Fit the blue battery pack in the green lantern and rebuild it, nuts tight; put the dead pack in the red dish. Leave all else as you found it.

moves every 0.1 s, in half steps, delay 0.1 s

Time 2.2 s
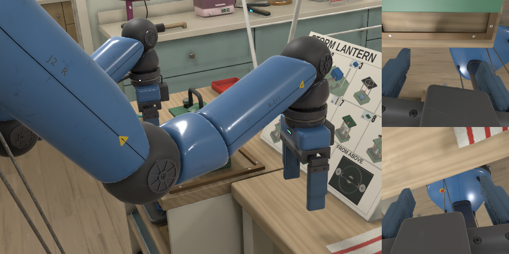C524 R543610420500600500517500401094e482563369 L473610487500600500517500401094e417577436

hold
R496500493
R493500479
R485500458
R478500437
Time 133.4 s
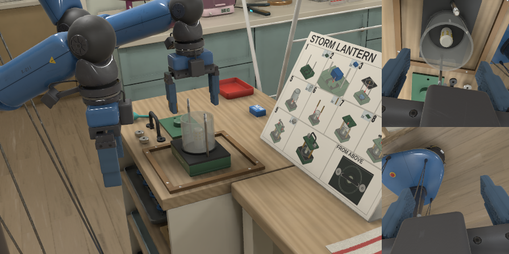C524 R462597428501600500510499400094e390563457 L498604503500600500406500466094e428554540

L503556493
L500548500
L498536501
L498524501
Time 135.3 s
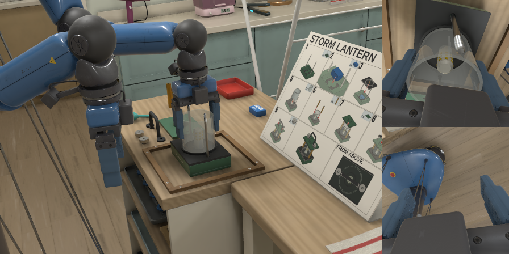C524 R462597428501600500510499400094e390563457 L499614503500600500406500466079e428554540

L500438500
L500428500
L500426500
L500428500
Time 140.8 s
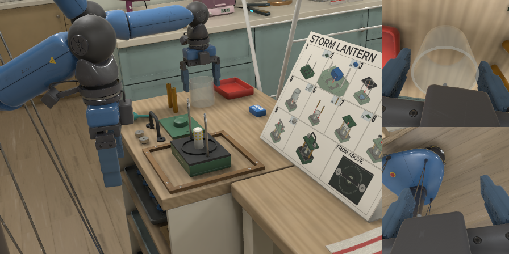C524 R462597429501600500510499400094e390563457 L503617600500600500406500466093e428555573

L495438443500500500460
L494456417500500500460
L492474399498500501460
L491480395
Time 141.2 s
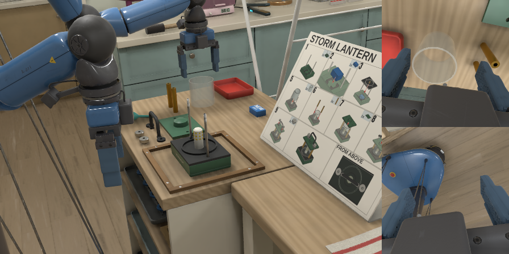C524 R462597429501600499510499400094e390563457 L502605586501600500406501466093e424558567

L491480395
L493480394500500500460
L493482394
L491482395
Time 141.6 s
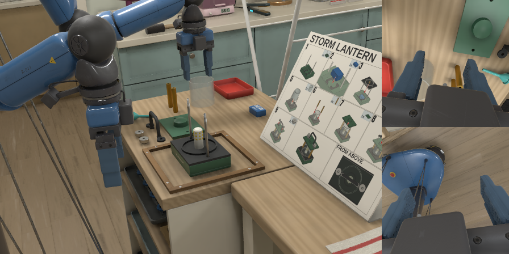C524 R462597429501600499510499400094e390563457 L500601563500600501406501466042e422559560

L491480395498500501500
L491478395
L494480395
L494482395
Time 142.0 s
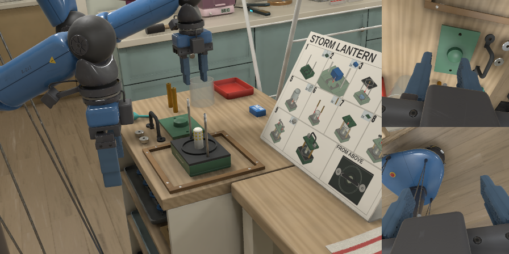C524 R462597428501600499510499400094e390563457 L499596539500600501406500466038e423558553

L494484395
L492492399
L492502406
L494506431
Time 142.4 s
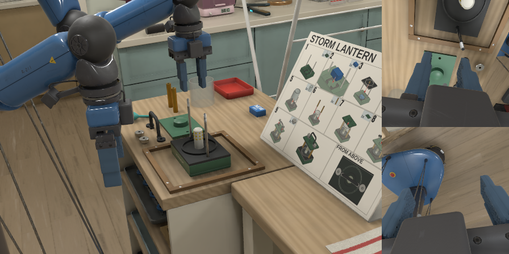C524 R462597428501600499510499400094e390563457 L497594517500600501406500466038e426556545

L496508459
L498506482
hold
hold
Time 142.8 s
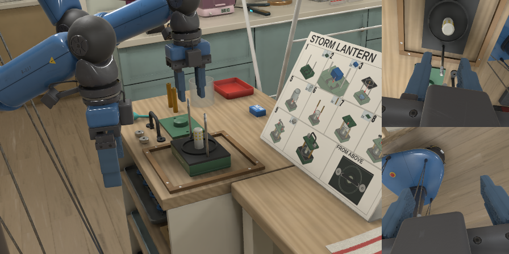C524 R462597428501600500510499400094e390563457 L496596509500600501406500466038e426555542

hold
L502506496
L504516492
L504530485
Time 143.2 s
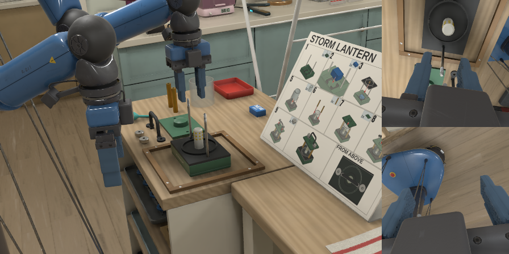C524 R462597429501600500510499400094e390563457 L497597508500600500406500466038e427555542

L505544479
L509558477
L510564479
L505560487
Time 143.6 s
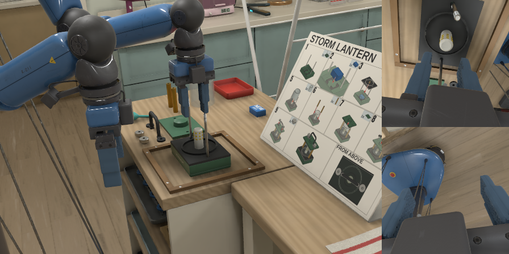C524 R462597428501600500510499400094e390563457 L498608504500600501406500466038e428554540

L499552496
L500538500
L498524501
L500510500
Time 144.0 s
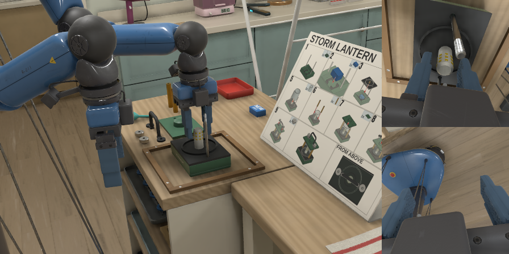C524 R462597428501600500510499400094e390563457 L499618503500600500406500466038e428554540

hold
hold
L500500500500500500472
hold
hold
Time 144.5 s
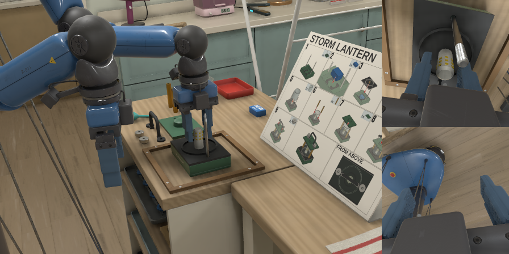C524 R462597428501600500510499400094e390563457 L499619503500600500406500466038e428554540

hold
hold
hold
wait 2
L498486501
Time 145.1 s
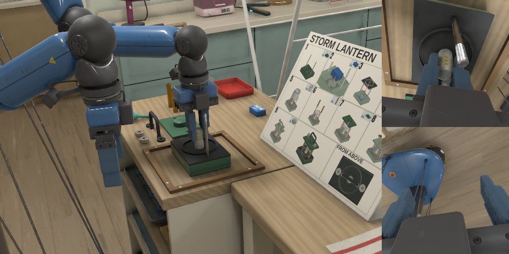C524 R462597428501600500510499400094e390563457 L499619503500600500406500466020e428554540

L498470501
L500452500
L500438500
L500446500
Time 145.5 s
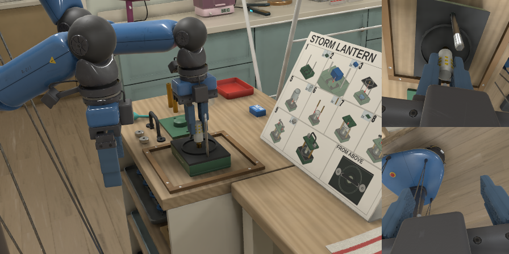C524 R462597429501600500510499400094e390563457 L499611503500600500406500466020e428554540

L500466500
L500482500
hold
hold
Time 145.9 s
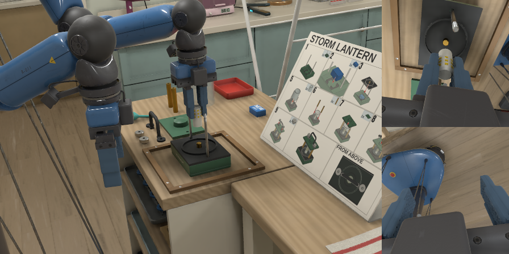C524 R462597428501600500510499400094e390563457 L499604503500600500406500466020e428554540

hold
L491490504
L481476511
L466458525
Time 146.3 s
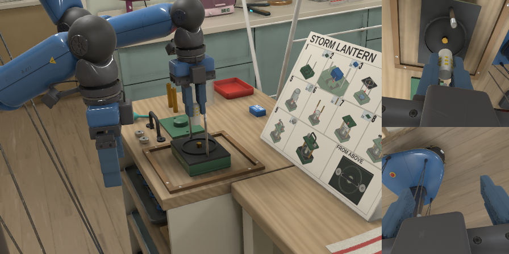C524 R462597428501600500510499400094e390563457 L497602504500600500406500466020e427555541

L455446540
L448462562
L447488582
L451510591
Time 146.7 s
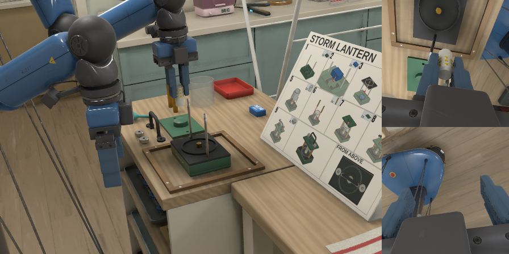C524 R462597428501600500510500400094e390563457 L486594517500600500406500466020e416560548

L458524594
L463530595
L467532593
L469534593
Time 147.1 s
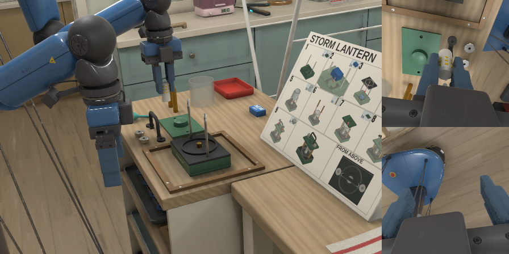C524 R462597429501600500510500400094e390563457 L478599535500600500406500466020e406563555

L470534595
L472532597
L473534596
L475538595
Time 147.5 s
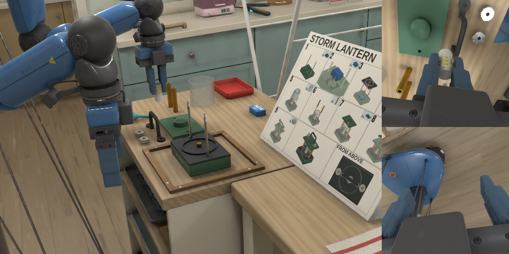C524 R462597428501600500510500400094e390563457 L471608559500600499406500466020e393564560

L478540595
L479540594
L479540594
L480540591
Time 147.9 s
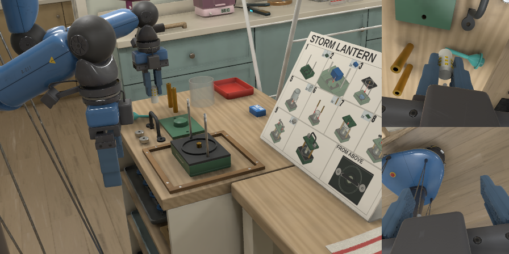C524 R462597428501600500510500400094e390563457 L466617579500600499406500466020e389564559

L481538583
L488526561
L493516539
L498508518
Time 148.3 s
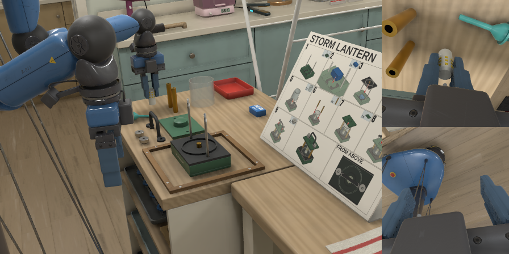C524 R462597429501600500510499400094e390563457 L463623593500600500406500466020e391564560

hold
hold
hold
L498506501
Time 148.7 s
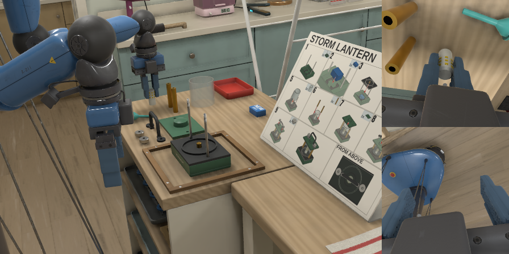C524 R462597428501600500510499400094e390563457 L463623594500600500406500466020e391564560

L498514501
L500520500
L500520500
L500514500
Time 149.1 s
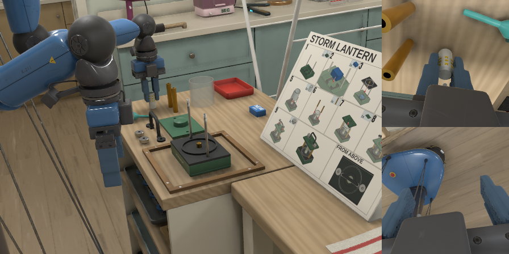C524 R462597429501600500510499400094e390563457 L463627594500600500406500466020e391564560

L500508500500500500518
hold
hold
hold
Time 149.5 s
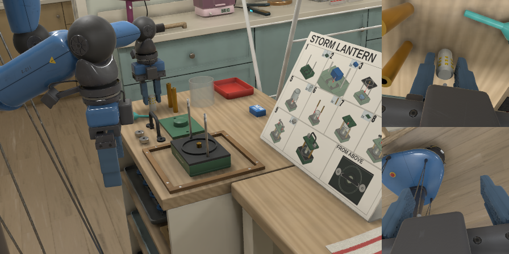C524 R462597428501600500510499400094e390563457 L463628594500600500406500466038e391564560

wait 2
L500494500
L500484500
L500470500
L501458494
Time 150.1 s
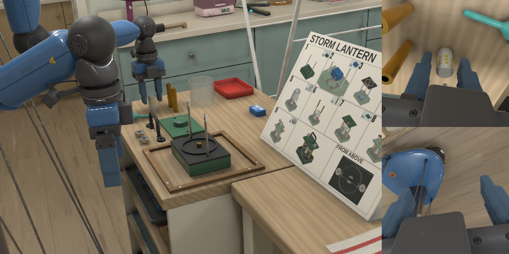C524 R462597429501600500510499400094e390563457 L463626594500600500406500466038e391564560

L511446473
L520440448500500500490
L529448425
L536464410
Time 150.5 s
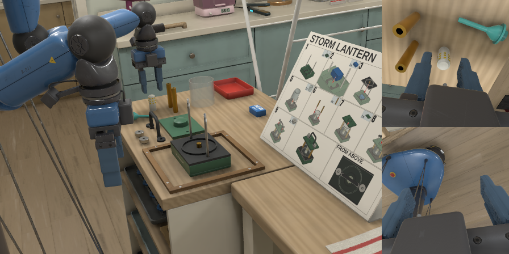C524 R462597429501600499510499400094e390563457 L466614586500600501406500466038e391564560

L538470404
L539470401
L539470401
L537470402
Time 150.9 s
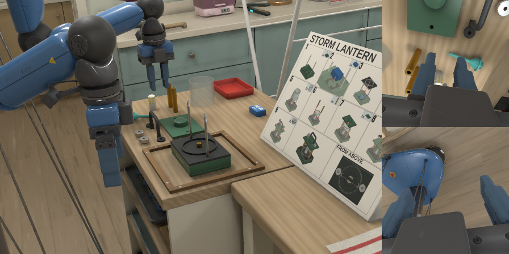C524 R462597428501600499510499400094e390563457 L474607564500600501406500466028e397564560

L538470404
L540470403
L539470401
L539470401
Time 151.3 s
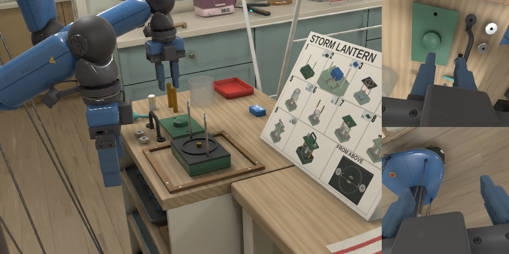C524 R462597429501600499510499400094e390563457 L483600543500600501406500466028e409562556

L537472402
L538474404
L538484406
L534496411
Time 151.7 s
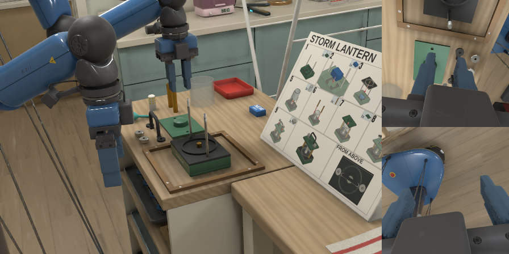C524 R462597428501600499510499400094e390563457 L491594521500600501406500466028e422558547

L525506434
L516508460
L508506483
hold
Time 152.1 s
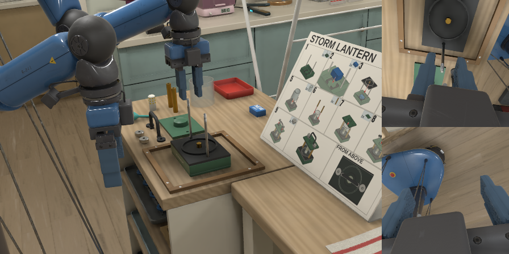C524 R462597428501600500510499400094e390563457 L496595509500600501406500466028e427555542

L498500501
hold
hold
L502506496
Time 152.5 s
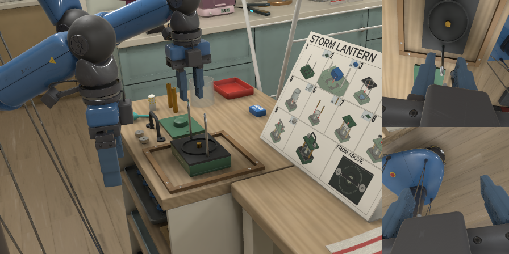C524 R462597429501600500510499400094e390563457 L496596509500600500406500466028e426555543

L503516493
L504530485
L505544479500502500500
L508558476
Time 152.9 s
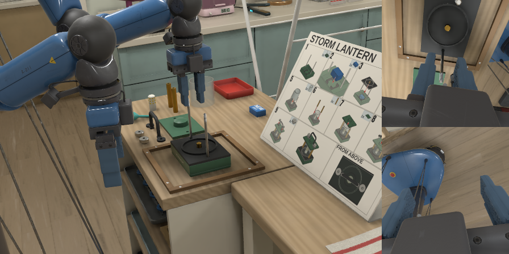C524 R462597428501600500510499400094e390563457 L497601506500600500406500466028e427555541

L509566477
L505566487499500498500
L501564497
L498556501
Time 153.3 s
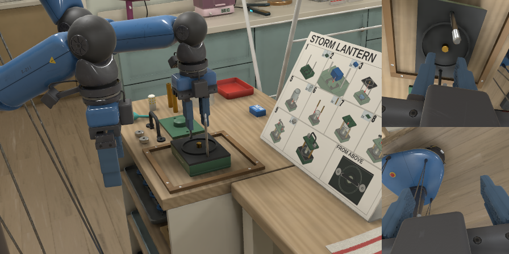C524 R462597428501600500510499400094e390563457 L499615502500600500406500466028e428554540

L500544500
L500530500
L500520500
hold
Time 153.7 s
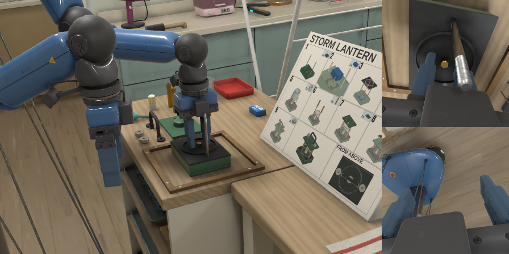C524 R462597429501600500510499400094e390563457 L498624503500600500406500466028e429553540

hold
L500500500500500500472
hold
hold
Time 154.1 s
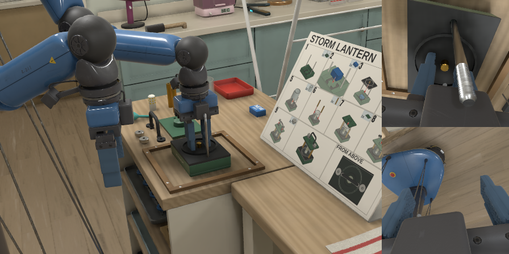C524 R462597428501600500510499400094e390563457 L499625503500600500406500466028e429553540

hold
hold
hold
hold
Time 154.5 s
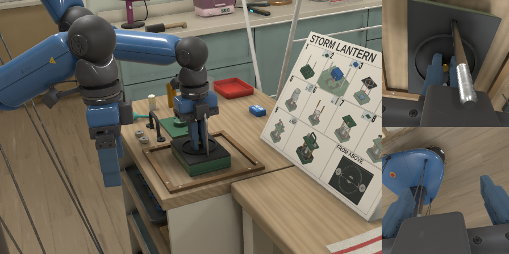C524 R462597428501600500510499400094e390563457 L499625503500600500406500466011e429553540

hold
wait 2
L500484500
L500468500
L500450500
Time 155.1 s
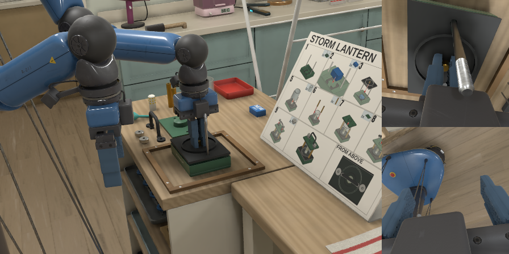C524 R462597428501600500510499400094e390563457 L499622502500600500406500466011e428554540

L498436501
L498430501
L498430501
L500430500
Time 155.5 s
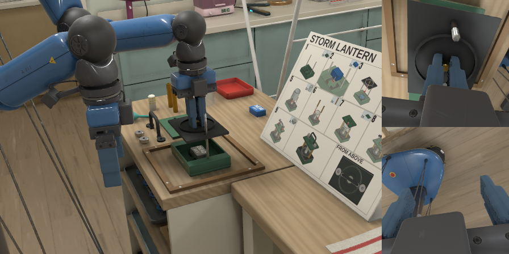C524 R462597428501600500510499400094e390563457 L498607503500600500406500466011e428554540

L500432500
L500446500
L500462500
L500480500
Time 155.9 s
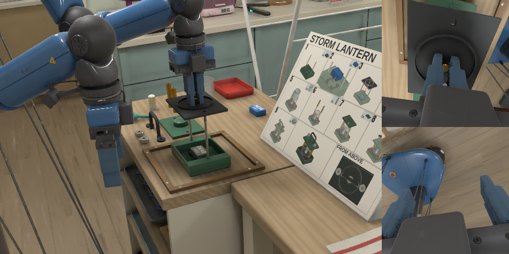C524 R462597428501600500510499400094e390563457 L498595503500600500406500466011e429553539

hold
L499498498
hold
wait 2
L503496512
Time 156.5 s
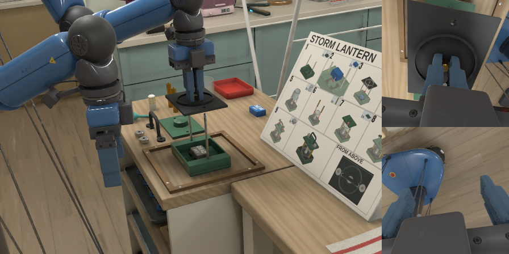C524 R462597428501600500510499400094e390563457 L498594502500600500406500466011e430553539

L507494529
L512490553
L516488574
L521492587
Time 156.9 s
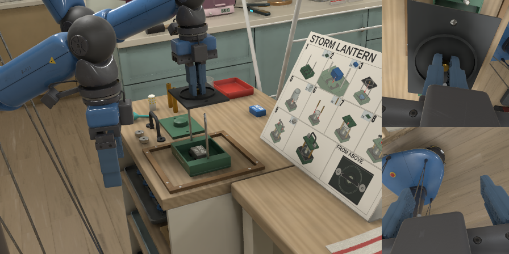C524 R462597428501600500510500400094e390563457 L501592513500600500406500467011e430554543

L521500595
L521514592
L520532583
L519550574
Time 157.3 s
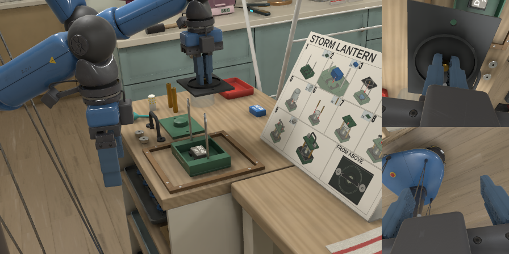C524 R462597429501600500510499400094e390563457 L506596533500600500406500466011e430555551

L517564568
L515570565
L513572566
L513572566
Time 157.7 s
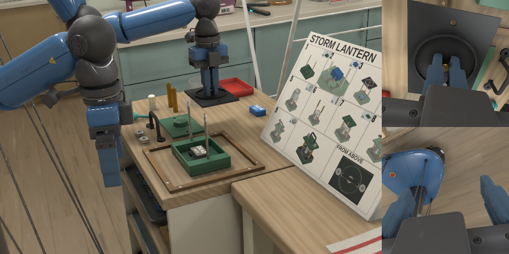C524 R462597428501600500510499400094e390563457 L509609546499600500406499466011e430555555

L515570565
L516566562
L514558556
L510542539
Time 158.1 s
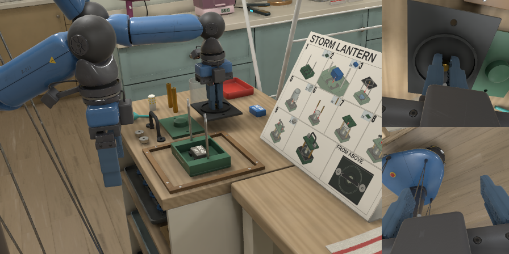C524 R462597429501600500510499400094e390563457 L513626562500600500406499466011e434553561

L506526523
L504510509
hold
L500498500
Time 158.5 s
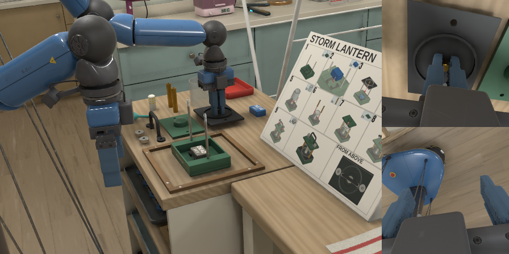C524 R462597429501600500510499400094e390563457 L514630565500600500406500466011e436552562

hold
L500500500
L500508500
L500516500
L499514498
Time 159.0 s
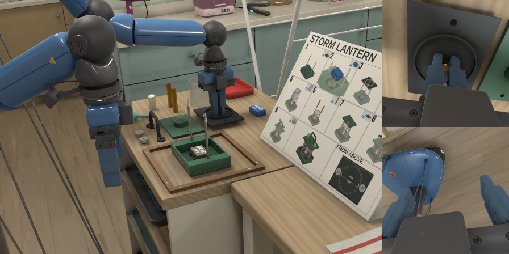C524 R462597429501600500510499400094e390563457 L514631565500600500406500466011e436552562

L499508498500500500517
L500504500
hold
hold
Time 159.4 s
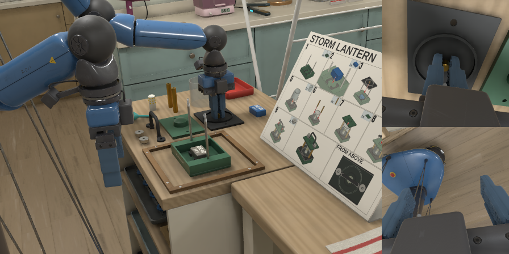C524 R462597428501600500510499400094e390563457 L513633565500600500406500466011e437552562

hold
hold
hold
hold
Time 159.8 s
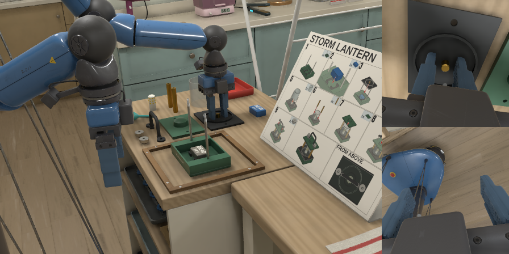C524 R462597429501600500510499400094e390563457 L514633565500600500406500466028e437552562

L498486501
L498470497
L495448482
L489432462500500500519
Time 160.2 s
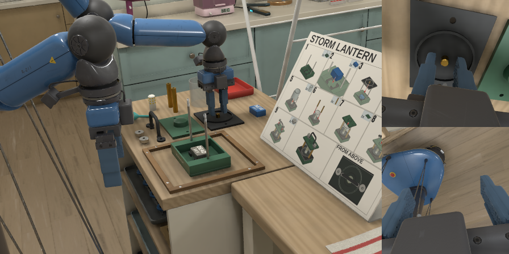C524 R462597429501600500510499400094e390563457 L513628565500600500406500466028e436552562

L481428440
L474434423
L474438416
L473438414
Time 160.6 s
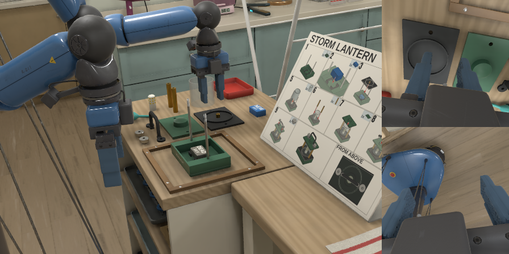C524 R462597428501600500510499400094e390563457 L508611548501600500406501466047e429556556

L474438416
L474438416
L472442413
L473452410
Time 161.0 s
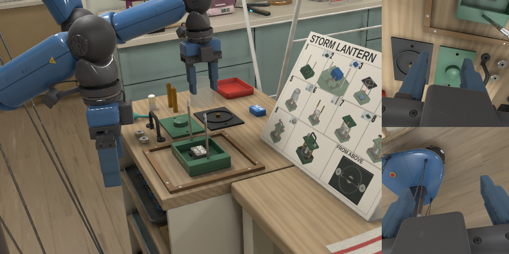C524 R462597429501600499510499400094e390563457 L502598529500600500406501466047e427556550

L473472407
L473494410
L478506433
L487508460
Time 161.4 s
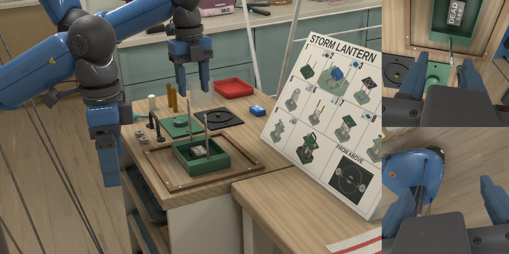C524 R462597428501600500510499400094e390563457 L497595511500600501406500466047e426555543

L495506482
hold
hold
hold
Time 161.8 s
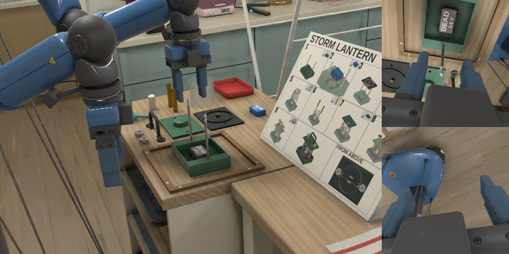C524 R462597429501600500510499400094e390563457 L496596509500600500406500466047e426555543

L501506497
L502516492
L504530485
L508544480
